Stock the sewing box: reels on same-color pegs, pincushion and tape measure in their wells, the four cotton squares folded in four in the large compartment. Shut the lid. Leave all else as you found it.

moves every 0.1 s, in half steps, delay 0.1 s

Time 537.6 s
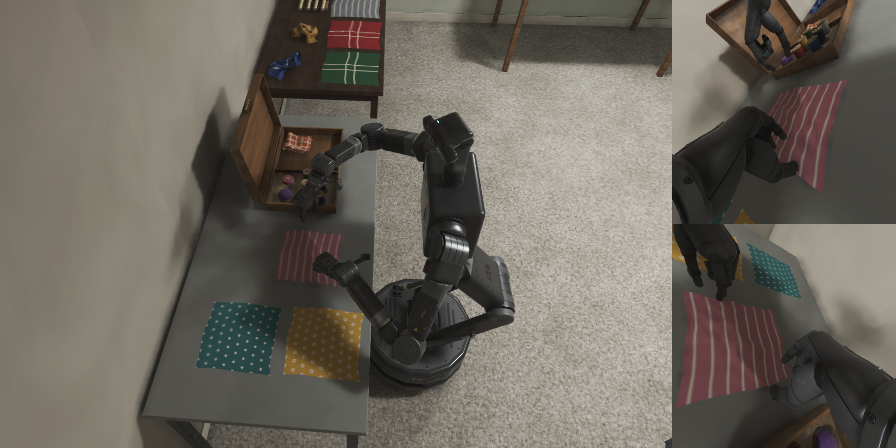C552 R469855539500600501430500428024t515520624i515574626m506543574r490540566l479539559e534821615 L485869486490598516562519424023t515480625i515427626m507457574r490460566l479461559e550851403

L473488507489482493500
L473488509491480493500
L473488509491480491500
L473488507491482491500
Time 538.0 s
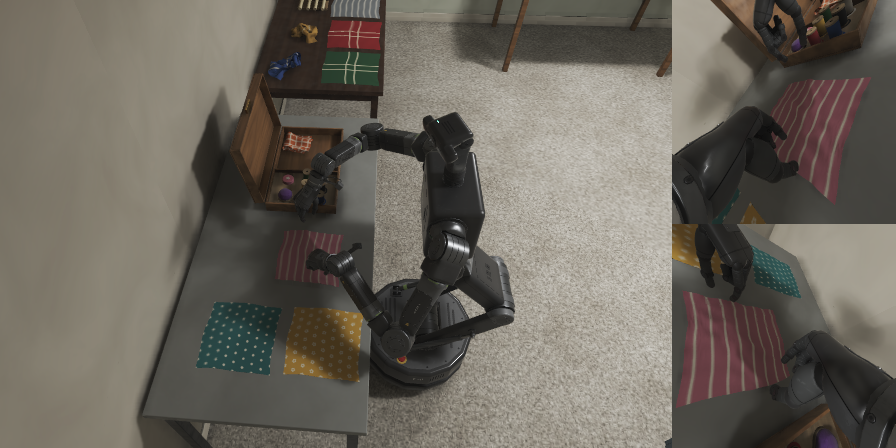C552 R468855539500600501430500428024t515520624i515574626m506543574r490540566l479539559e534821615 L479867487494599508573510432023t515480625i515427626m507457574r490460566l479461559e543852410

L473488507491482493500
L476490506491484495500
L480492506493486495500
L488494503496490496500
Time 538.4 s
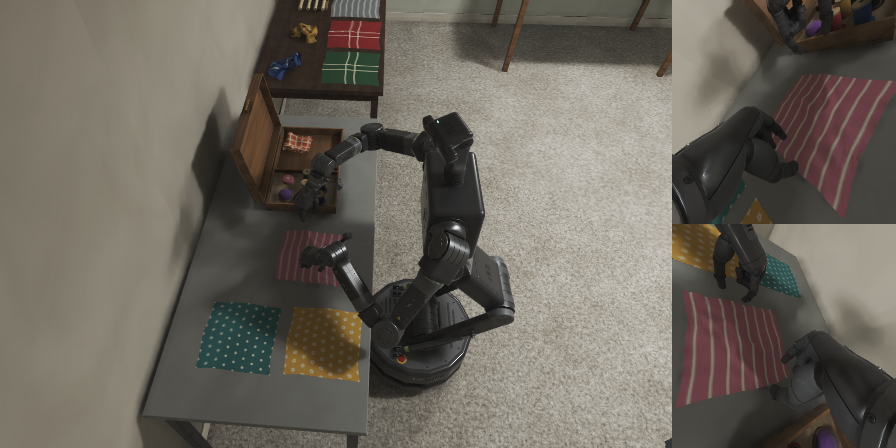C552 R468855539500600501430500428024t515520624i515574626m506543574r490540566l479539559e534821615 L474865488498600502581502441023t515480625i515427626m507457574r490460566l479461559e536851417

L492494501496494498500
L498496500
hold
hold
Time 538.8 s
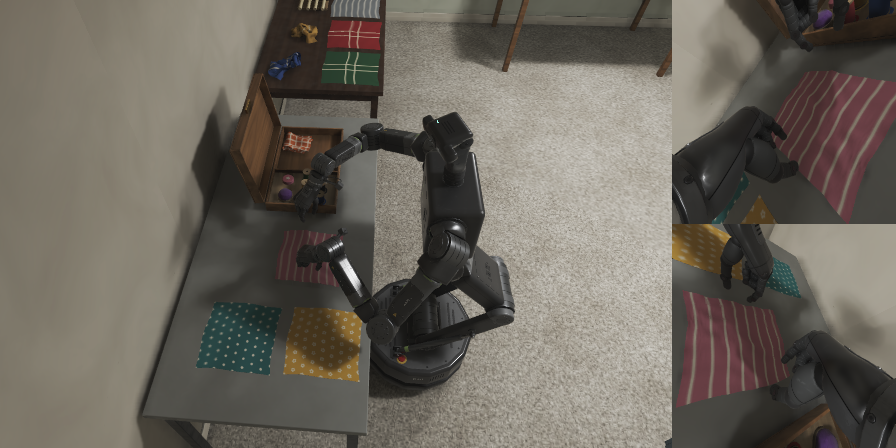C552 R469855539500600501430500428024t515520624i515574626m506543574r490540566l479539559e534821615 L472865489500600499583500444023t515480625i515427626m507457574r490460566l479461559e534850418

R502500500500502500500 L502498500500498500500
R502502498500506500500 L500500498
R504508498500510500500 L498502498500496500500
R504510496500514500500 L498504496500492500500
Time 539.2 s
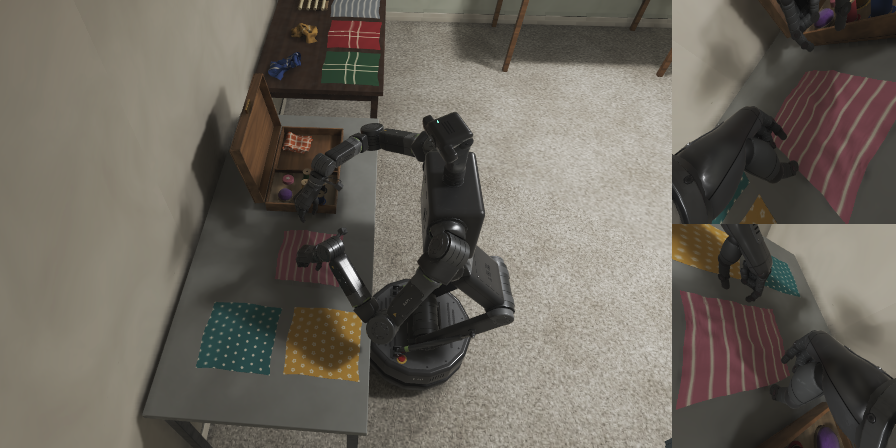C552 R469856539500600501428500431024t515520624i515574626m506543574r490540566l479539559e534822615 L472865488500600499584499445023t515480625i515427626m507457574r490460566l479461559e534850418

R504514496500518500500 L496506496500490500500
R504516496500522500500 L496508496500488500500
R506520497500522500500 L494508497502488500500
R506518495500522500500 L495508494500488500500
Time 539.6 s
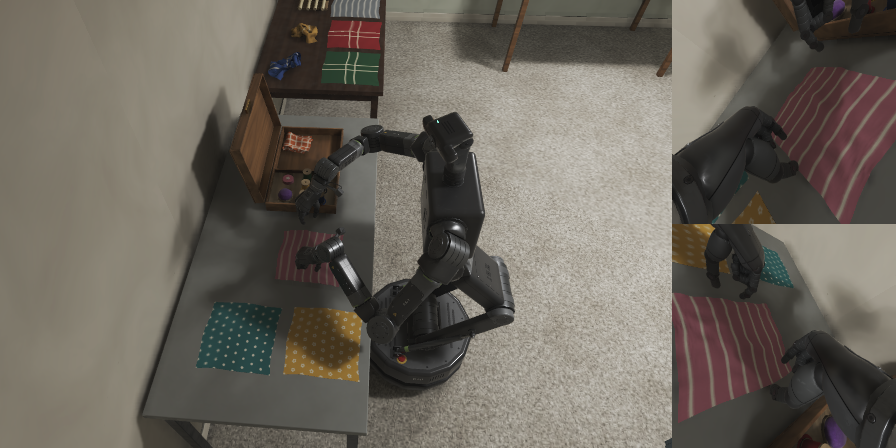C552 R469860538500600500419500442024t515520624i515574626m506543574r490540566l479539559e535824614 L471867488501600500588499452023t515480625i515427626m507457574r490460566l479461559e535852419

R504516496500522500500 L495508494500490500500
R504518496500522500500 L496508496500488500500
R504518496500522500500 L494508497500488500500
R504518496500522500500 L494508497500488500500
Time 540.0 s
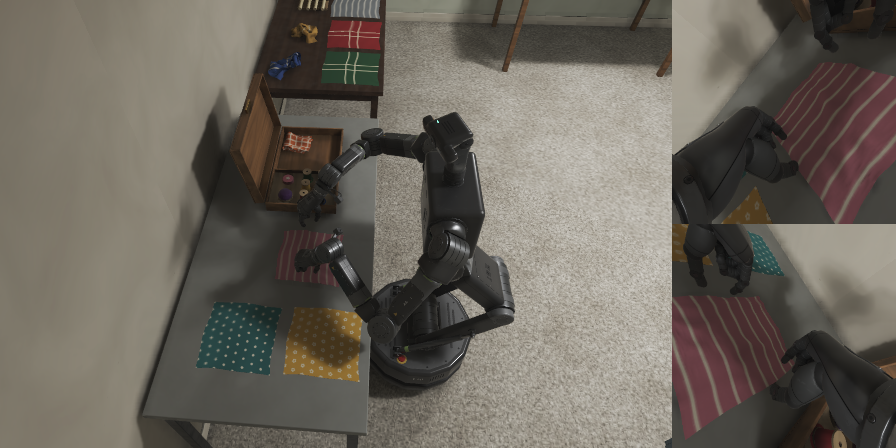C552 R470864537500600500410500455024t515520624i515574626m506543574r490540566l479539559e535827613 L469869487501600500591499460023t515480625i515427626m507457574r490460566l479461559e535853420

R504518496500524500500 L495508494500490500500
R506518495500524500500 L495508494500488500500
R506516495500522500500 L496508496500488500500
R506518495500522500500 L496510496500490500500
